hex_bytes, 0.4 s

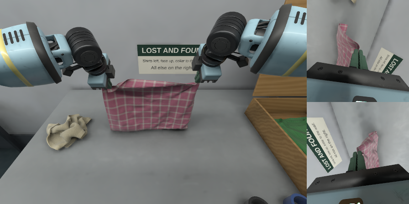R 166 270 457, -1 86 51, 2 51 -86, 2. L -175 304 465, 0 87 50, -1 -50 87, 2. Base. Head 0 40. Camera 603, 0 64 77, 100 0 0

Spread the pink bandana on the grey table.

801A2D89377A7FC802FF47FB60E88E88E801803FCD800800800800800
